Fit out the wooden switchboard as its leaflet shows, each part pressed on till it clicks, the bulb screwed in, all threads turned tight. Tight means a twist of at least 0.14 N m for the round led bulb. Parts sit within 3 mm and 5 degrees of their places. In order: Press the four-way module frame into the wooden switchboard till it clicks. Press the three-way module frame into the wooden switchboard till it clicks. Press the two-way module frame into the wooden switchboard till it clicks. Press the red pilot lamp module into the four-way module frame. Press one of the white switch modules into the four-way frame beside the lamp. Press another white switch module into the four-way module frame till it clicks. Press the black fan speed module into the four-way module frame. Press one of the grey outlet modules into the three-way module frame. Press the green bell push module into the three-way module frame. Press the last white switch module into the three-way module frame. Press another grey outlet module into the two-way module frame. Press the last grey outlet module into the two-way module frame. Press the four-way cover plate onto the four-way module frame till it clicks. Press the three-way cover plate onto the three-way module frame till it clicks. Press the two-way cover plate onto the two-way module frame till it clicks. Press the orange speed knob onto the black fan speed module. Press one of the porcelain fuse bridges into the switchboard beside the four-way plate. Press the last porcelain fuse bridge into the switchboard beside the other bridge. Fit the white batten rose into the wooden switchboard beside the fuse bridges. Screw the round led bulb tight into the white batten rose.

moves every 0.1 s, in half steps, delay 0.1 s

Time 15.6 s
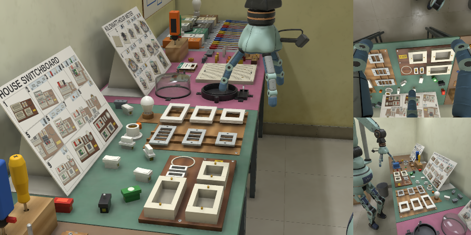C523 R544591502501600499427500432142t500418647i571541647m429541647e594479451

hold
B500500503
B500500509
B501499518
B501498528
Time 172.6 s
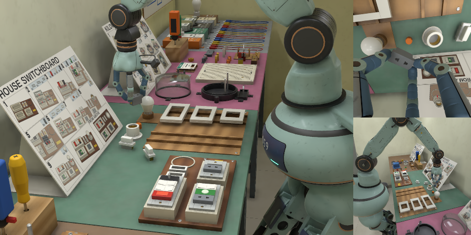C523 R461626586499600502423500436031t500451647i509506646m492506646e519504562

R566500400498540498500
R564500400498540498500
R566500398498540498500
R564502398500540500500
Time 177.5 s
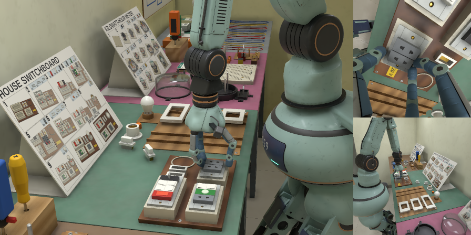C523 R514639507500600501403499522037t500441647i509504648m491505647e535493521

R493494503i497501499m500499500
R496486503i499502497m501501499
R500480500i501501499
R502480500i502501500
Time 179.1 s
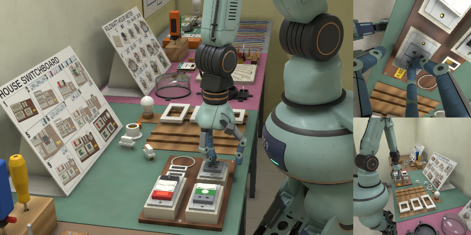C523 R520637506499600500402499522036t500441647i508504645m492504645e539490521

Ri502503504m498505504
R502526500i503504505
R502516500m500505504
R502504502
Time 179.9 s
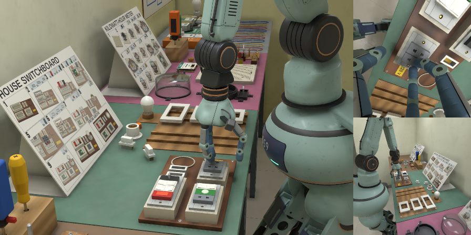C523 R520634506500600500402500521038t500441647i509506648m492506647e541489522

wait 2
Ri500500501
R496500503 B499501500
R493500505 B497502500
R489500506 B496504500
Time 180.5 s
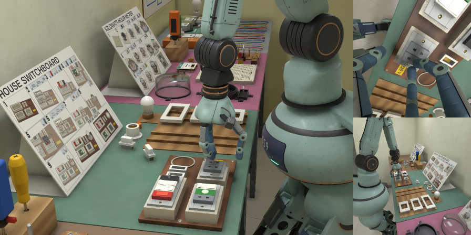C523 R520633506500600500402500521037t500441647i509505647m491505646e542488523

R487500509 B494506500
R482500512 B492507501
R480500512500502500500 B491508501
R476500515 B490509501
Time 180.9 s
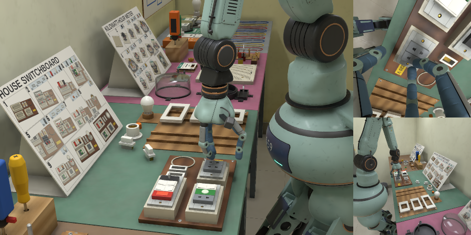C523 R520633506500600500402500521037t500441647i509505647m491505646e544488522

R474500515 B490510500
R475500517 B489511500
R474500515 B489511501
R473500517 B489510501
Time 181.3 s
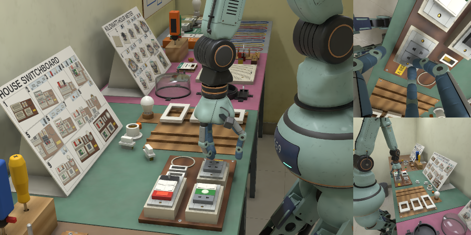C523 R520633506500600500402500521037t500441647i509505647m491505646e547489521

R477500517 B490509501
R476500515 B491509501
R478500512 B491509500
R481500510 B492507500
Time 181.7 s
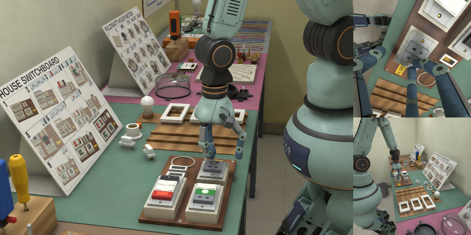C523 R519633506500600500402500521037t500441647i509505647m491505646e550490519

R487500508 B494505500
R489500508 B496504501
R493500505
hold
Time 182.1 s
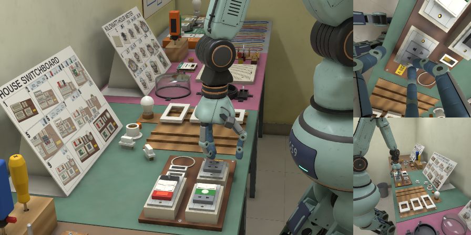C523 R520633506500600500402500521037t500441647i509505647m491505646e552491518

hold
R495486519t500518500i519511501m481511501
R490472543t500506500i537522500m463522500
R480476579t500491500i543525499m457525500
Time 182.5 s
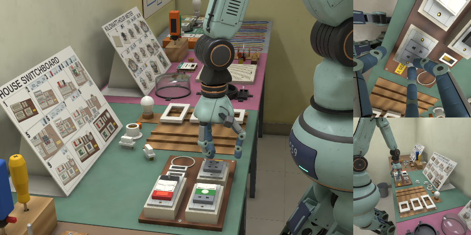C523 R519632507500600500402500521039t500445647i512507648m488507647e553490519

R473488609
R468496624
R466500626t500497499
R469502628
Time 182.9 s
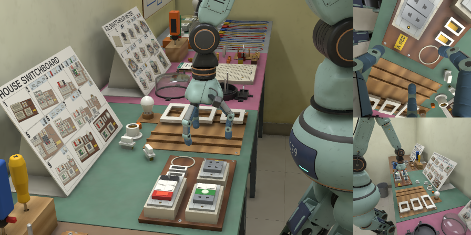C523 R513628528500600499402501521108t500437647i553530647m447531647e554489529

R469500628i501501500
R469500628504500501500
R468502626
R467500628
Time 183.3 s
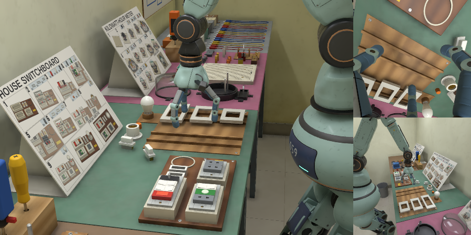C523 R506628555500600499402500521111t500436646i555532647m445532647e549492541

R468500626
R469502628
R468502624
R466506626
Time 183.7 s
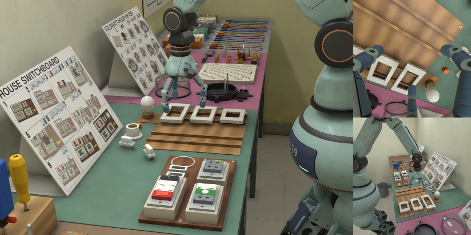C523 R499628582500600499402500521111t500436646i555532647m445532647e544497554

R469516618
R477538594
R483554564
R492554534
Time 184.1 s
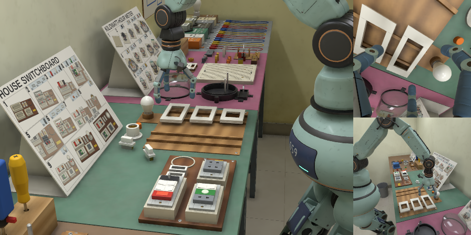C523 R492633607500600499402500521111t500436646i555532647m445532647e539508568

R496544513502500500500
R498524502
hold
hold
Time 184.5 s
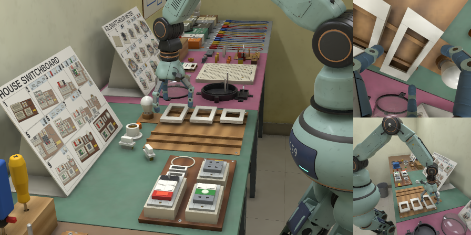C523 R490642612500600499402500521111t500436646i555532647m445532647e535515573

hold
R499506494
R498512488
R499516492
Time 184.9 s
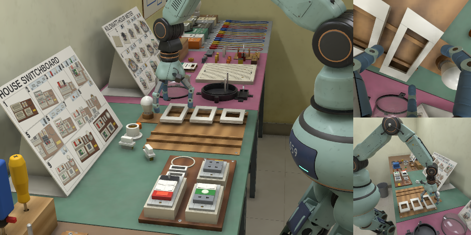C523 R490642611500600500402500521111t500436646i555532647m445532647e535515573

R500518498
R500516500
R500512500
R500508500
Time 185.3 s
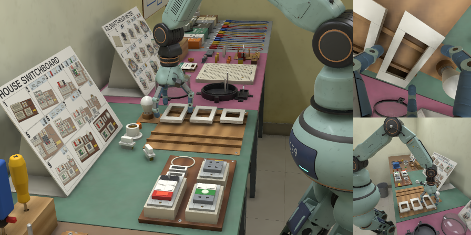C523 R490646610500600500402500521111t500436646i555532647m445532647e533517573

R500506500
hold
hold
R500500500
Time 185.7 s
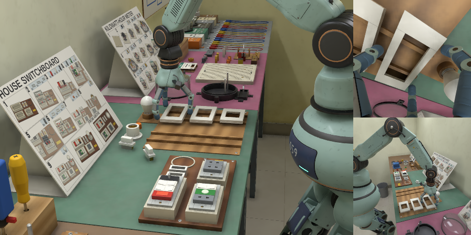C523 R490647610500600500402500521111t500436646i555532647m445532647e533518573

hold
Rt500506500i492495500m510495500
Ri487492500m513493500
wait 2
Rt500504500i494496499m506495499
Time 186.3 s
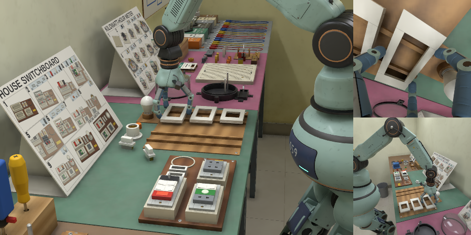C523 R490647610500600500402500521093t500441646i545526647m455527647e533518573

Rt500507500i492496499m508494499
Rt500509500i492495499m509492498
Rt500510501i493495500m509491499
Ri496495501m508491499
Rt500510502i498496501m507490500
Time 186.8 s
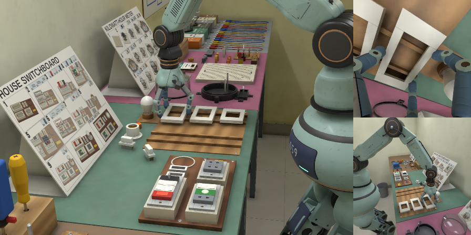C523 R490647610500600500402500521087t500441646i540524646m458525646e533518573

hold
hold
hold
R500476498502500502500
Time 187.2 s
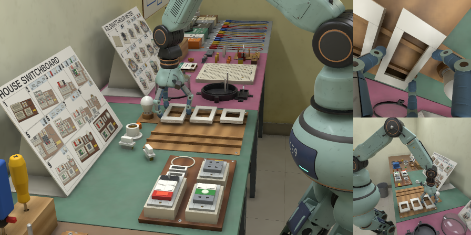C523 R490647610500600500402500521087t500441648i540524647m458525647e533518573

R500450488
R498438456
R495442420
R495462393
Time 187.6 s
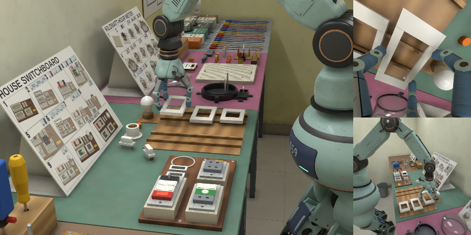C523 R490637604499600501402499521087t500441648i540524647m458525647e536511568

R494484381
R494494377
R494496379498502498500
R494496377
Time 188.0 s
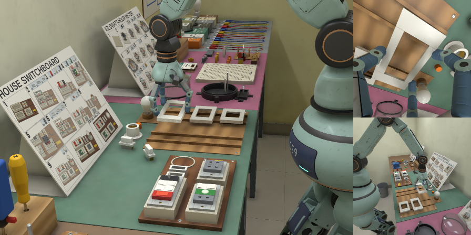C523 R489633578500600501402499521087t500441648i540524647m458525647e538503554

R494498377
R494498379
R494498379
R494496377
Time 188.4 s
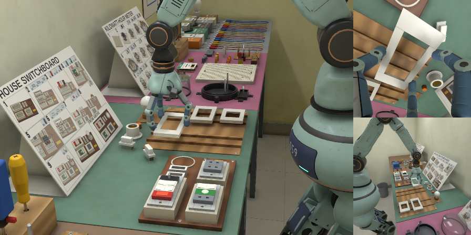C523 R488632551500600501402500522087t500441648i540524647m458525647e538499541

R496496377
R493496375
R493498375
R494498379
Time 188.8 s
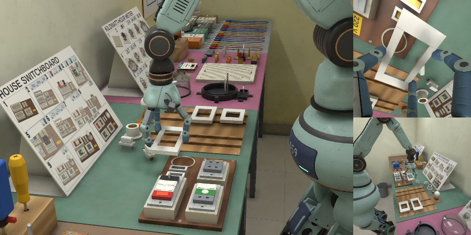C523 R487631524500600502402500522087t500441648i540524647m458525647e539499528

R494496379
R494496377498502500500
R495498383
R495498397
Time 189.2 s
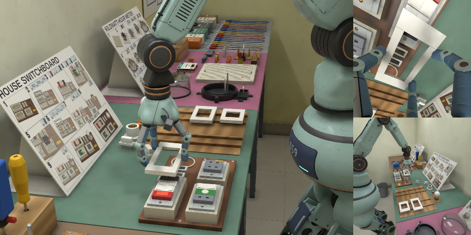C523 R487631498500600502403500523087t500441648i540524647m458525647e539500516

R496500413
R498508443
R499512472
R498510488
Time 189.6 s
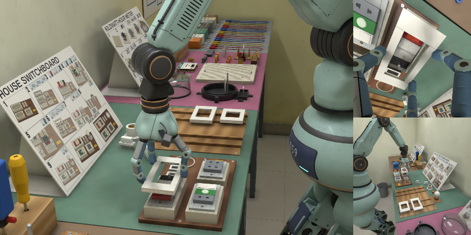C523 R486632482500600502403500523087t500441648i540524647m458525647e538504507

R500502498498500500500
hold
R500500502
hold
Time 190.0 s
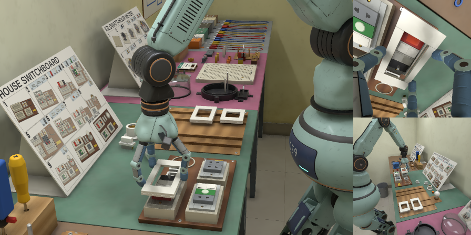C523 R486632481500600501403500523087t500441648i540524647m458525647e538504506

R500508500498498498500
R500516500497498496500
R500522500
R500522500
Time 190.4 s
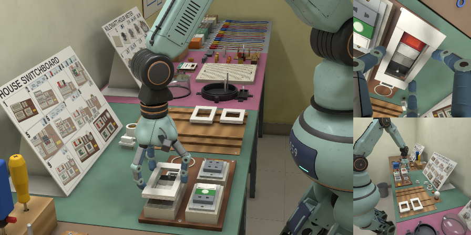C523 R486635481502600500402502522087t500441648i540524647m458525647e537506506

R500516500
R500510500
R500508500
R500508500
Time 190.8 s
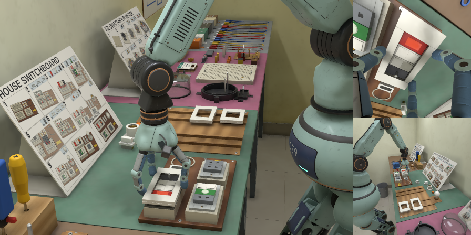C523 R486638481502600500402502522087t500441648i540524647m458525647e535508506

hold
hold
hold
R500502500
R500506500
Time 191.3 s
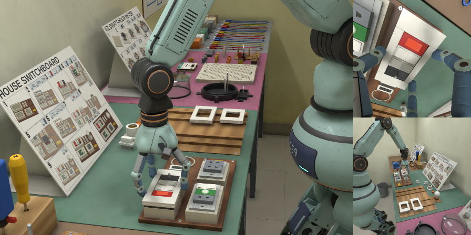C523 R486639481502600500402502522087t500441648i540524647m458525647e534508505

hold
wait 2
Rt500483498i516509500m483510499
Rt500479496i523513497m477513497
Rt500477494i523513496m477513496
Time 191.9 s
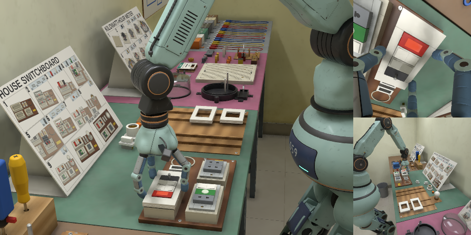C523 R486640481502600500402502522092t500438648i543525648m456525647e534509505

Rt500498499i512507498m487508498
Rt500510503i501501501m499501501
Rt500517503i496498502m504497502
Rt500510501i496497501m505497501
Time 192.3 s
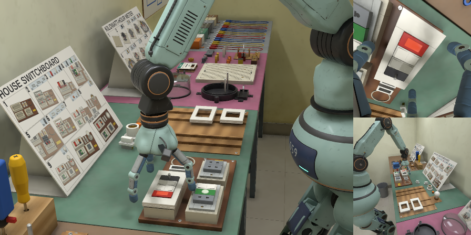C523 R486640481502600500402502522134t500425645i564537646m435538645e534509505

Rt500504500m503498501
Ri499499500
hold
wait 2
R500494500
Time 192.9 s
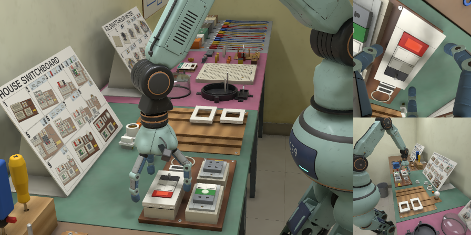C523 R486640481502600500402502522120t500435647i560535647m440535647e534509505

R500486500
R502480500
R504482499
R512486498499500496500
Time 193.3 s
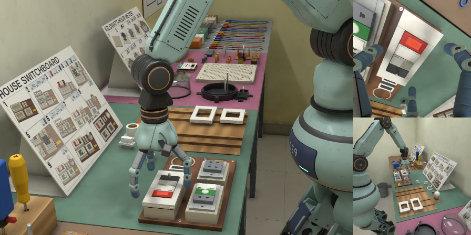C523 R486637481502600500402502522120t500435647i560535647m440535647e535507506

R521490494498500490500
R537494489497498484500
R546496487496498480500
R541500488497500484500
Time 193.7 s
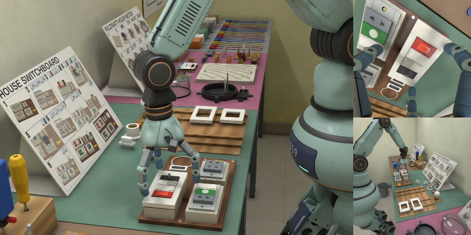C523 R493635479510599498403510521120t500435647i560535647m440535647e537506506

R527506493498500490500
R514510497499500494500
R504514499
R500516500
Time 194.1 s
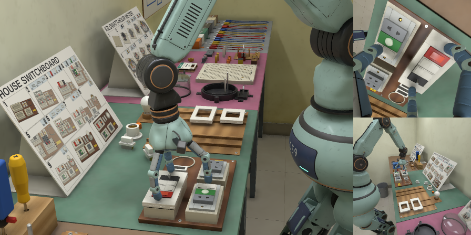C523 R498636478517599497404517521120t500435647i560535647m440535647e537506505

R500520500m501500500
R500526500i500501500m502500500
R502530500i500502501m504501501
R502530500i499504502m505502502
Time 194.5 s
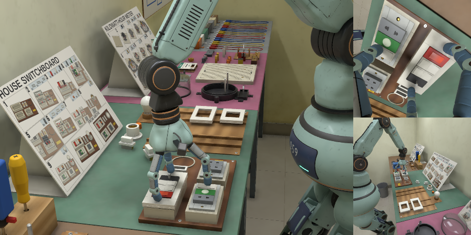C523 R498637478514599497403515521120t500435647i560533646m439533646e536506505

R502526500i499505502m506503503
R500516500i499506502m507504503
R500502500
R498488500
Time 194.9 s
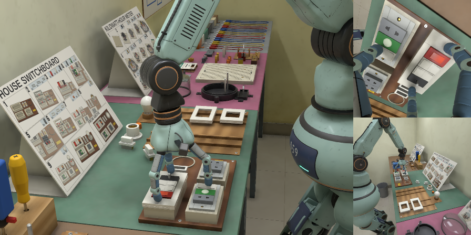C523 R498636478514599497403514521120t500435647i560535647m440535647e537506505

R498478500i499498498m499498499
R500480500i500496498
Ri501497499
hold
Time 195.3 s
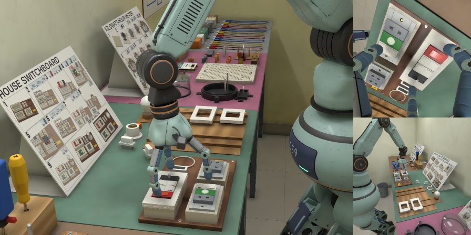C523 R498633478517599497404517521118t500435647i559534646m441534647e538505506

hold
R503486518t500502500i494497501m505497501
R505474540t500516500i477487501m523487501
R509476573500500502500t500503500i494497501m506497501
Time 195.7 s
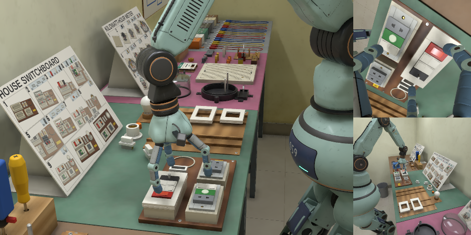C523 R498631480517599497404517521113t500437647i556533647m443532647e538504507

R513488603t500516500i479488499m521488499
R516496619501500504500t500492500i509505499m491506499
R519500623
R518500621503498504500
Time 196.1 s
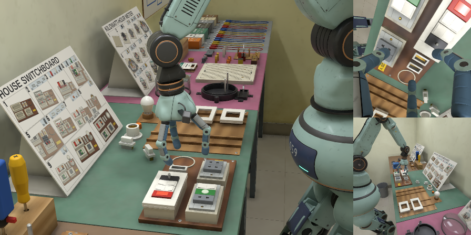C523 R501628503515599496403515521093t500443648i546527648m454527648e542497517

R516500621503498506500t500496499
R516500621503500506500m498501499
R517500623503500506500
R519500623505500505500
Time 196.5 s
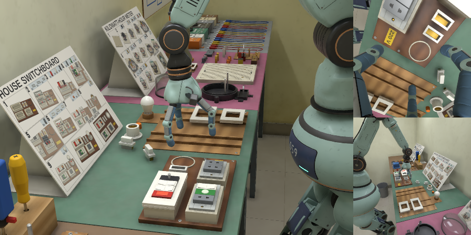C523 R504628529511599497403511520111t500436647i555532647m445532647e545494529

R516500621505500505500
R516500621503500506500
R517502623503500506500
R516502621505500503500
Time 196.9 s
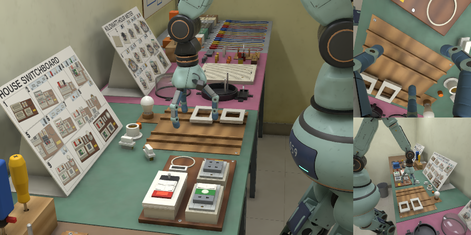C523 R507628556506600498402507521112t500436647i555532647m445532647e548492540

R516500621505500503500
R517500623503500506500
R516502621503500506500
R516508619
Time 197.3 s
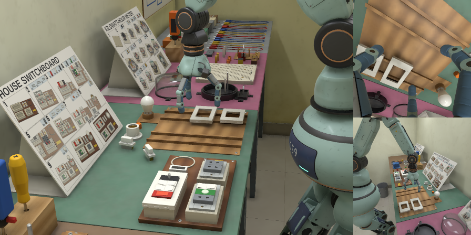C523 R511628582502600498402503521112t500436647i555532647m445532647e549494552

R515520613502500502500
R510538590503500504500
R507552560
R503552530
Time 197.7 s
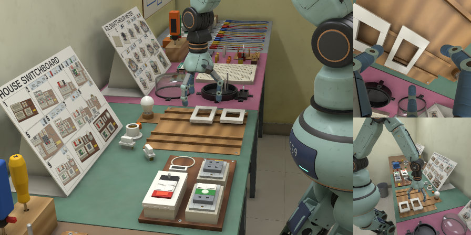C523 R513634604500600499402500521112t500436647i555532647m445532647e548499566

R500542510
R498522502
R500506500
hold
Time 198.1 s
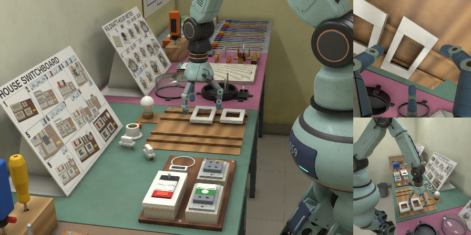C523 R513641606500600500402500521112t500436647i555532647m445532647e544505571

hold
R497506496
R497512492
R499518494
